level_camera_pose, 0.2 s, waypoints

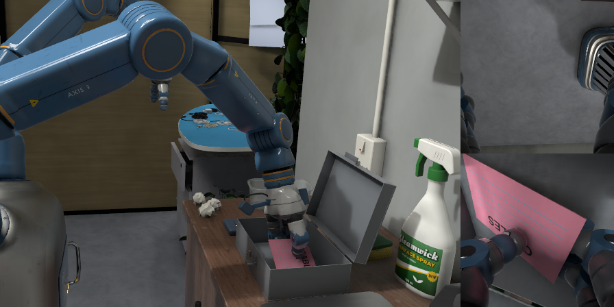R 138 403 862, 25 93 -26, -26 32 91, 17, tips 0 -21 116, 15 19 117, -15 19 117. L -198 235 1479, 0 100 0, 24 0 -97, 115, tips 0 72 116, 15 -71 117, -15 -71 117. Camera 449, 1 26 97, 100 -5 0
R535601465525593474474532591017t500500500i500500500m500500500 L451559620500600500524500403115t500500500i500500500m500500500

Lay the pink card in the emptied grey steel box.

R534603469522596484474521594028t500493500i500508500m500508500
